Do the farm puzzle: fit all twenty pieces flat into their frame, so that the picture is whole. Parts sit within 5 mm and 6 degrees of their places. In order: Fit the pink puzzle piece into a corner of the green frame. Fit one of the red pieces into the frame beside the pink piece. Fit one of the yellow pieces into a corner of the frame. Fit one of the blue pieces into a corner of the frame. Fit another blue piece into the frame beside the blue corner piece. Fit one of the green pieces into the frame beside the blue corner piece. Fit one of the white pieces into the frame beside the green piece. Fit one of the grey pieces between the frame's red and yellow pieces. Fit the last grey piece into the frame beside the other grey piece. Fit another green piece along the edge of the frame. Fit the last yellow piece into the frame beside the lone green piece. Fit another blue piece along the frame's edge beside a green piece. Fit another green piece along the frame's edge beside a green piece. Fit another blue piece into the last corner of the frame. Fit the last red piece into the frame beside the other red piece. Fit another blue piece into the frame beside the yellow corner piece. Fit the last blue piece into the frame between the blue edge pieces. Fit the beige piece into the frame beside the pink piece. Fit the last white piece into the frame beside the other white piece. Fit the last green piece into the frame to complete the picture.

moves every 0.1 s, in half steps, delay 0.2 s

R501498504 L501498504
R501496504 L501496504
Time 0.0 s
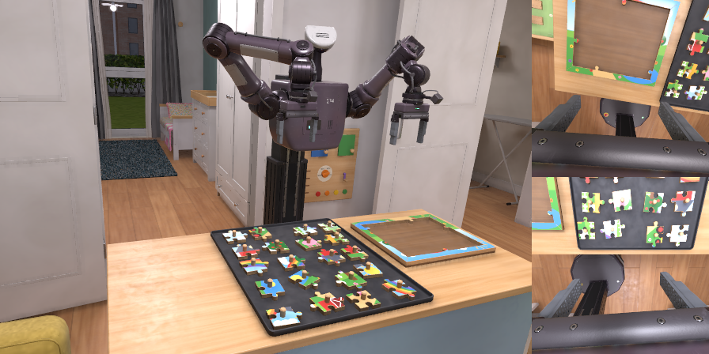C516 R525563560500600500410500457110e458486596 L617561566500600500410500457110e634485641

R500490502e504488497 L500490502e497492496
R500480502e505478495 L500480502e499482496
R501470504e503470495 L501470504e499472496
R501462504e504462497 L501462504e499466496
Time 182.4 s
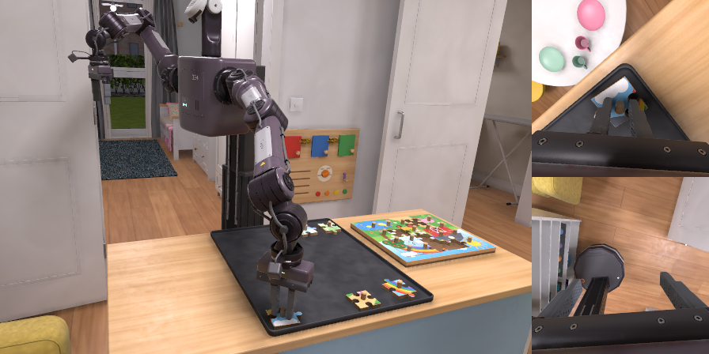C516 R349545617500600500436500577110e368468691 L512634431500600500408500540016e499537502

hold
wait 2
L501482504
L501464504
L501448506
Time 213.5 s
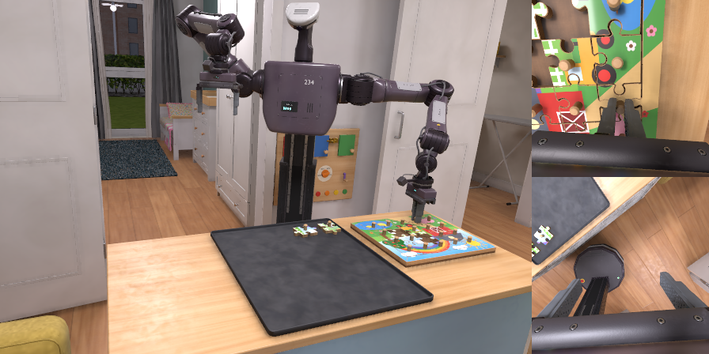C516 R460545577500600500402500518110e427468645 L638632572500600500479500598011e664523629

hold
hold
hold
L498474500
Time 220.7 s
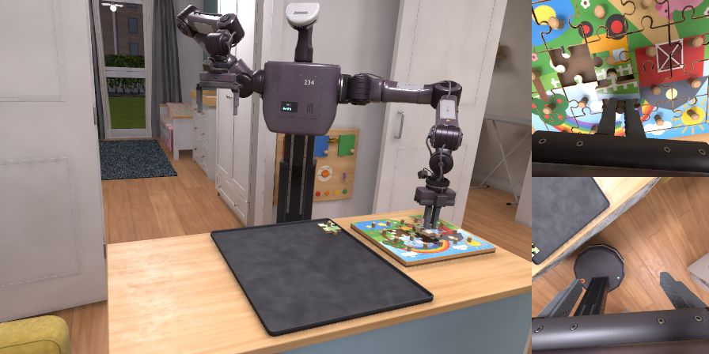C516 R460545577500600500402500518110e427469646 L635624538500600500600500506011e659523601

hold
hold
L498502502
L498506502
L498508502
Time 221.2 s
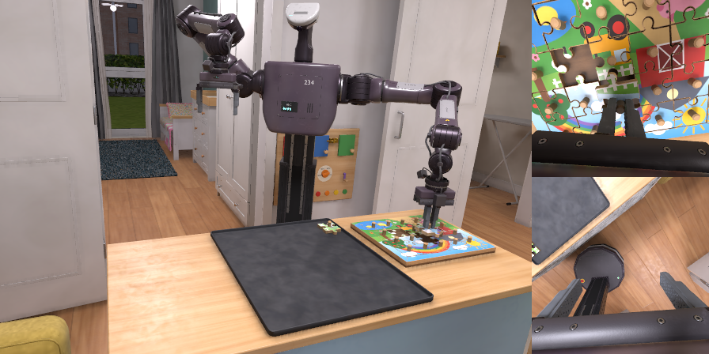C516 R460545577500600500402500518110e427469646 L635624538500600500600500506011e659523601

L498508502
L498508500500500498500
L498508500
L498510502
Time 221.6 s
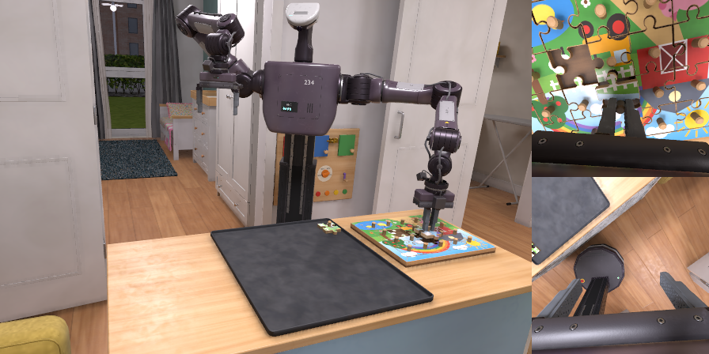C516 R460545577500600500402500518110e427469646 L635626538500600500600500507011e659523600

L499510504
L498508502
L498508502
L498508502
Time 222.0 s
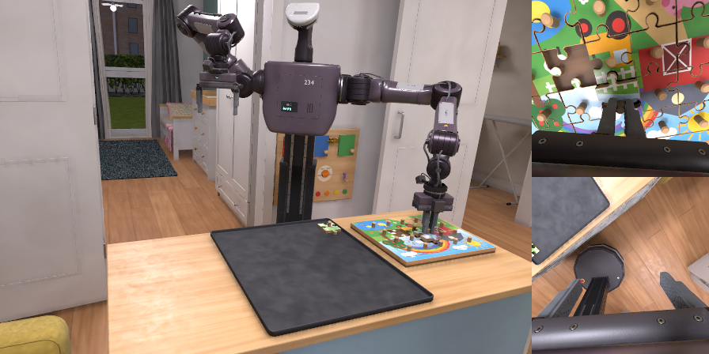C516 R460545577500600500402500518110e427469646 L635629538500600500600500507011e658523599

L498510502
L498510502
L500508502
L500506502
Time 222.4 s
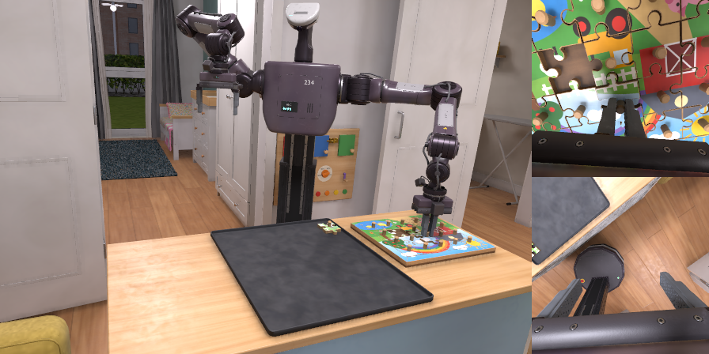C516 R460545577500600500402500518110e427469646 L634631538500600500600500506011e658523598

hold
hold
hold
L498500502502502500525
L498498502
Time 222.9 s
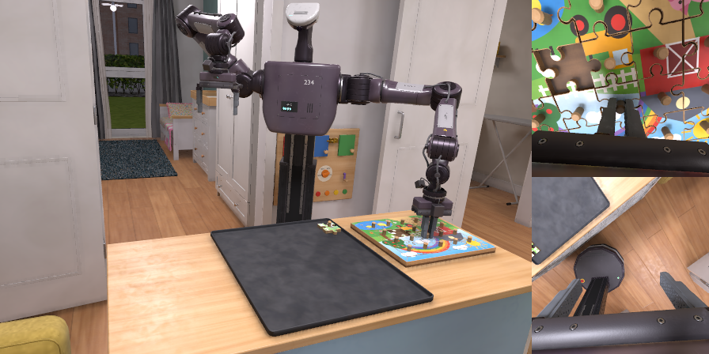C516 R460545577500600500402500518110e427469646 L635632538500600500600500507011e657524597

L498498502500500500500
hold
hold
hold
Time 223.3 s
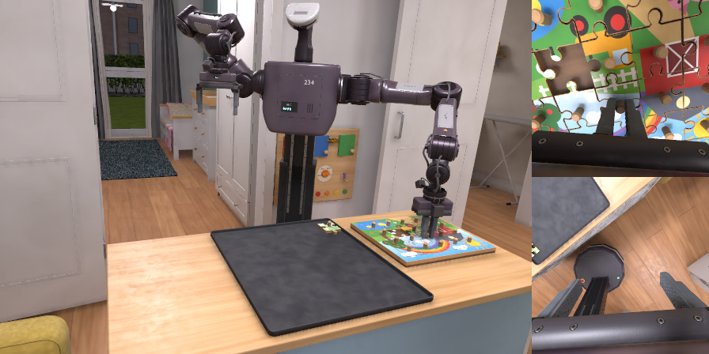C516 R460545577500600500402500518110e427469646 L635632538500600500600500506021e657524597

hold
hold
L498476502
L490454504
L463450510
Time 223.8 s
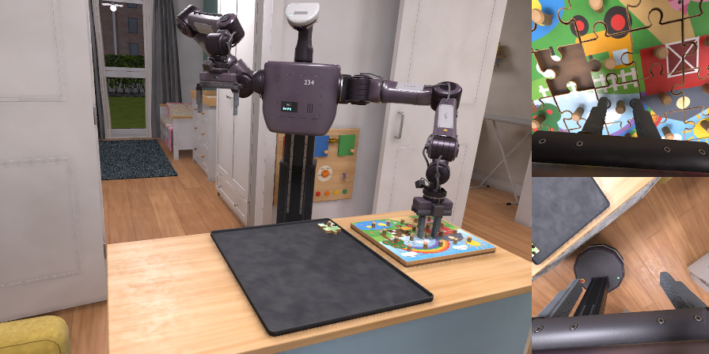C516 R460545577500600500402500518110e427469646 L635632538500600500600500506036e657524597

L430458520
L403472526
L384486531
L376494535
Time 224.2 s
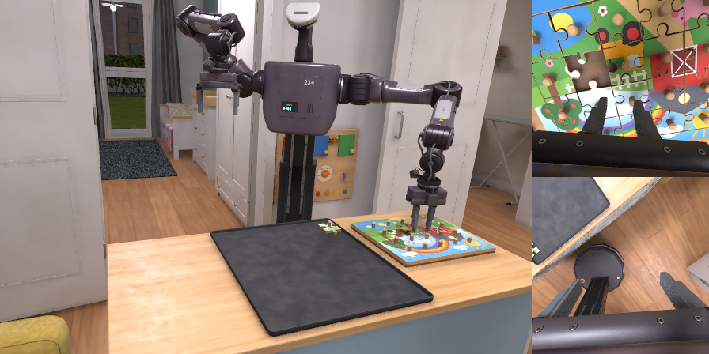C516 R460545577500600500402500518110e427469646 L627623540500600500600500506036e658523599

L376498535
L376498535
L376498535e438494421
L376500533
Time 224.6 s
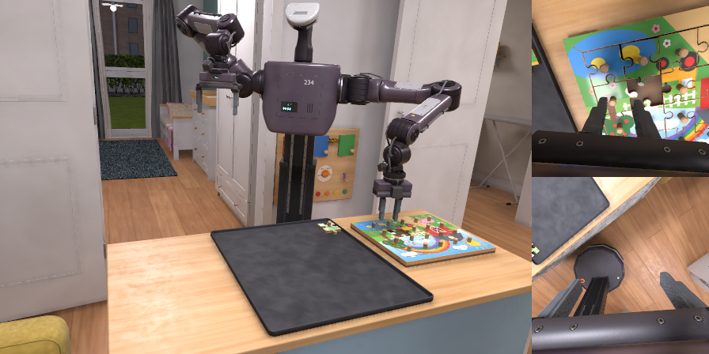C516 R460545577500600500402500518110e427468646 L600621547501600500600499506036e653522589

L380504532
L395512529
L419520524
L450524516
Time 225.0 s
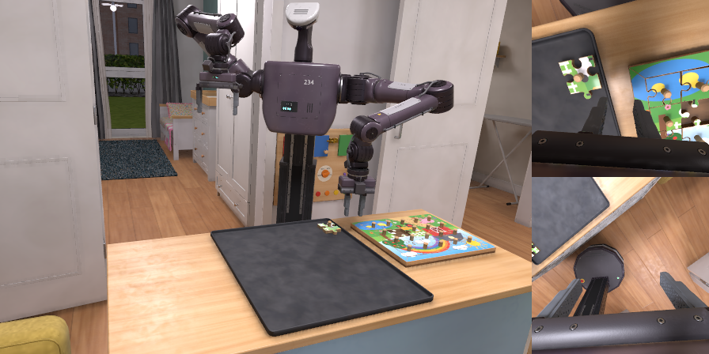C516 R460545577500600500402500518110e427468646 L573622554501600500600499506036e637522571

L475524510
L491514506
L498504502
hold
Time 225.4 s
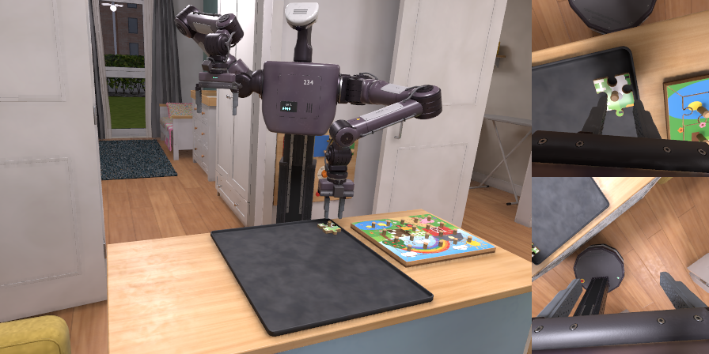C516 R459545577500600500402500518110e427468646 L560627557501600500600499506036e626526564

hold
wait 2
L502500502
L504500501
hold
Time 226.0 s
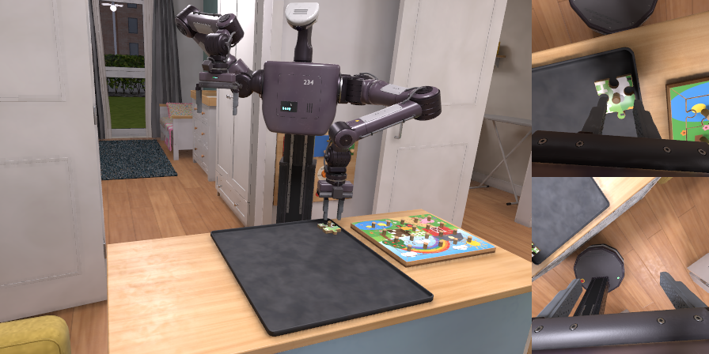C516 R459545577500600500402500518110e427468646 L560627558500600500600500506036e626527564

hold
hold
L492502501
L486506502
L490514504e487504492
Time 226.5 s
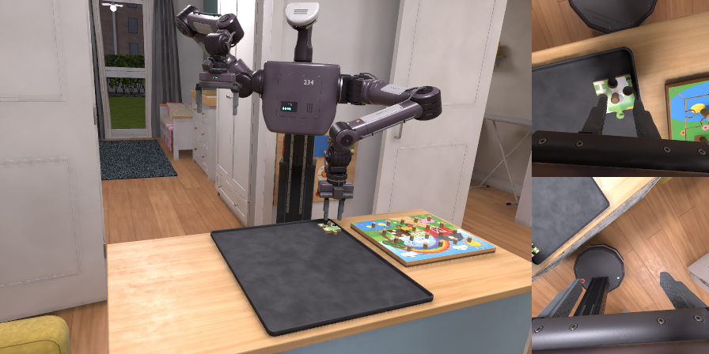C516 R459545577500600500402500518110e427468646 L560628558500600500600500506036e626527564

L498522502498500500464e491506495
L502524502
L500520502
hold
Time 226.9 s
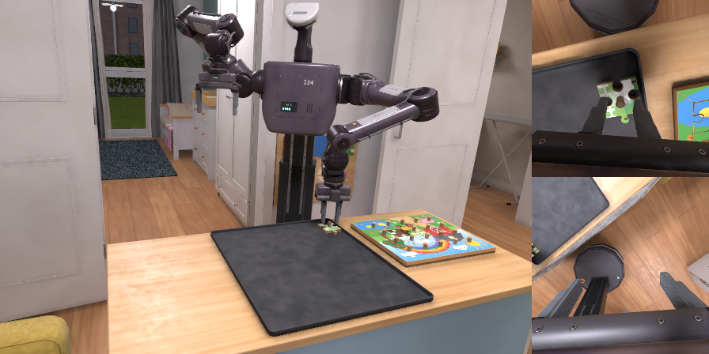C516 R459545577500600500402500518110e427469646 L558631558500600500600500506036e624528562

L502502502
hold
hold
hold
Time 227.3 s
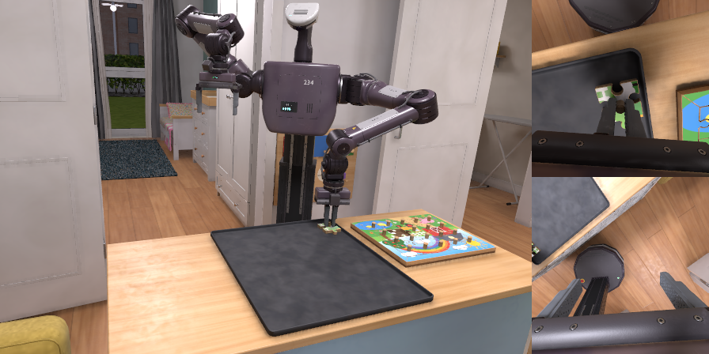C516 R459545577500600500402500518110e427469646 L558634558500600500600500506012e623529562

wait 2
L500478502
L502458502500498500500
L518446497500484500500
L537444492500466500500
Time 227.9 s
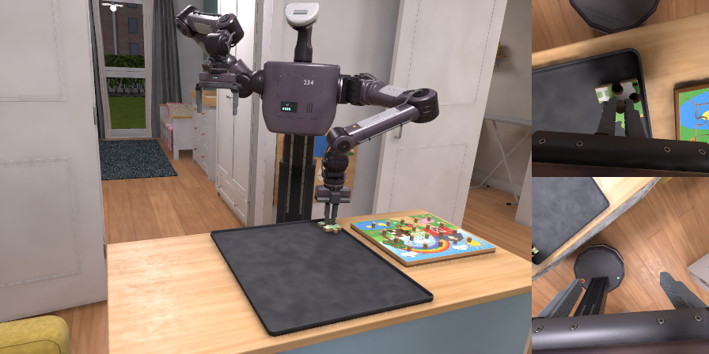C516 R459545577500600500402500518110e427469646 L558630558500600499600500506011e624529563

L564456483500448502500
L584474480500434502500
L594490480502428500500e566492554
L596496480502428500500
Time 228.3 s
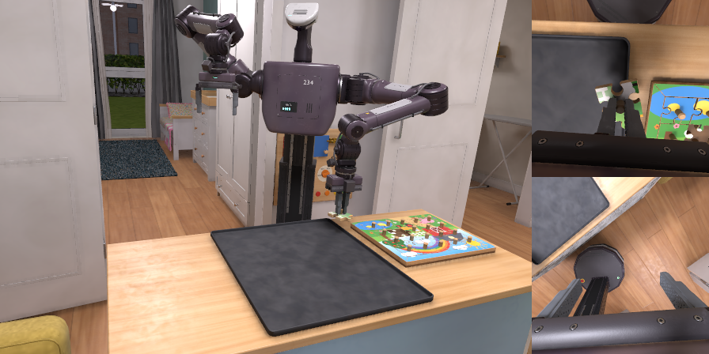C516 R459545577500600500402500518110e427469646 L569620555499600500593501536011e634524568

L594500482500430500500
L593500485500430498500
L595500486500428498500
L593502489500430500500
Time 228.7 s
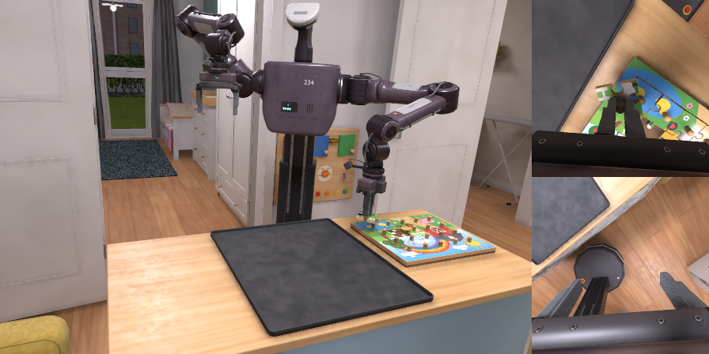C516 R460545577500600500402500518110e427469646 L590620550499600500560500580011e648523583

L584506492500436500500
L572510494500444498500
L550514498500460498500
L530516499500474500500
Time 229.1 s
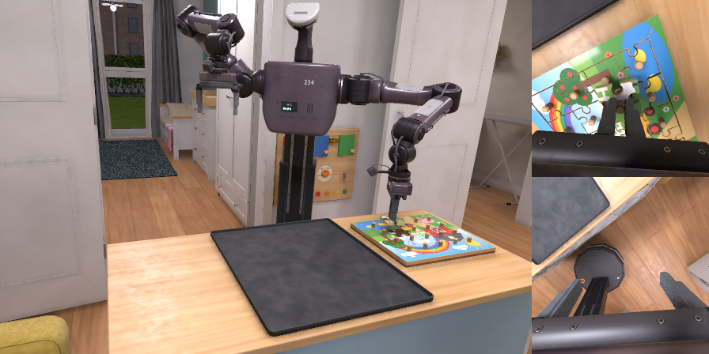C516 R460545577500600500402500518110e427469646 L610621548499600500512500599011e657524596

L512510500500486500500
L502502502
hold
hold
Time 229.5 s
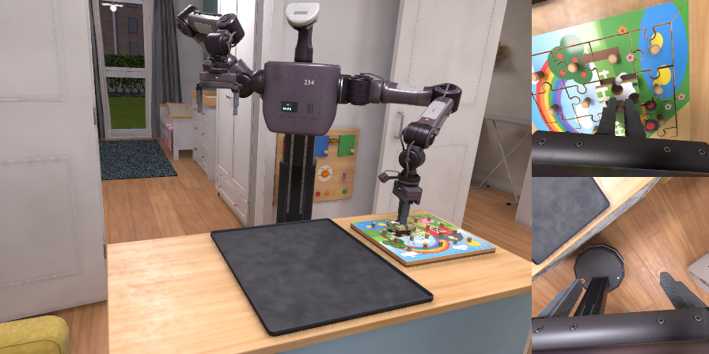C516 R460545577500600500402500518110e427469646 L616624547499600500495500600011e658525600

hold
hold
L496498503
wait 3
L498500502
